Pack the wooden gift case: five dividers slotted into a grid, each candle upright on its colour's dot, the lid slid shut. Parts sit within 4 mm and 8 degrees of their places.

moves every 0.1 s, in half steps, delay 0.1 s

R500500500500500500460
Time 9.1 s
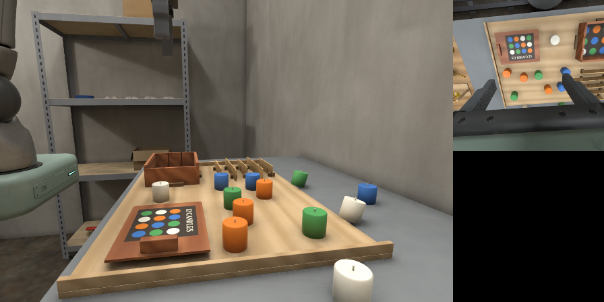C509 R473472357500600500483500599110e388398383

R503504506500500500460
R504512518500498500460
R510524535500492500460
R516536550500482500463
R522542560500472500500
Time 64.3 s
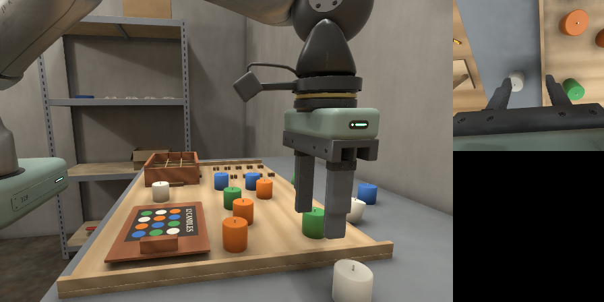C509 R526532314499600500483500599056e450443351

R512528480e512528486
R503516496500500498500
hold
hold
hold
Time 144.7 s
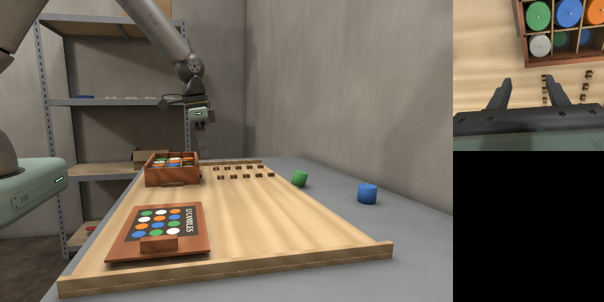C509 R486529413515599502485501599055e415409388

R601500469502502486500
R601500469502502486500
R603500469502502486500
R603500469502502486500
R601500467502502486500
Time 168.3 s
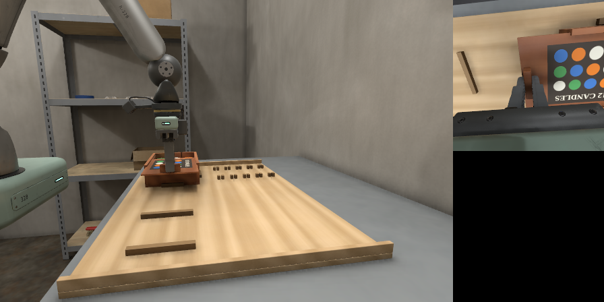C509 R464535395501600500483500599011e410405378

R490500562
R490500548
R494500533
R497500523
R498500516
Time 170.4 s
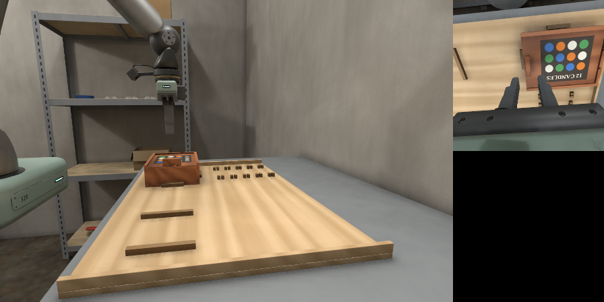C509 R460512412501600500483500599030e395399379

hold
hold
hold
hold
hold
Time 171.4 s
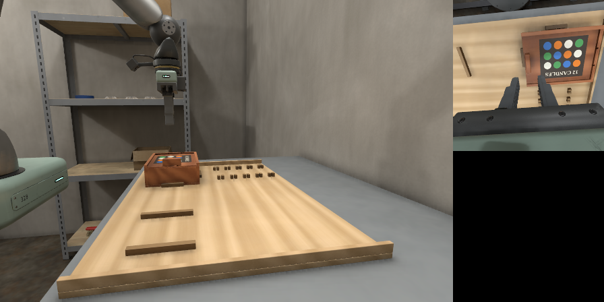C509 R460508412500600500483500599030e393399378

hold
hold
hold
hold
hold
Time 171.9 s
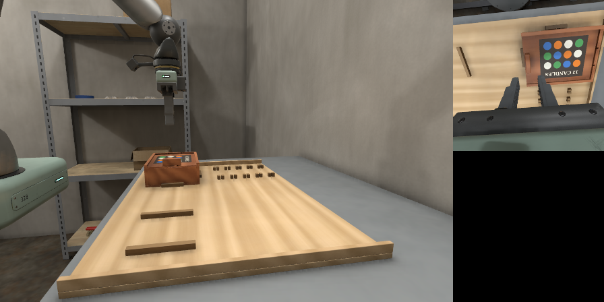C509 R460508412500600500483500599030e393399378

done
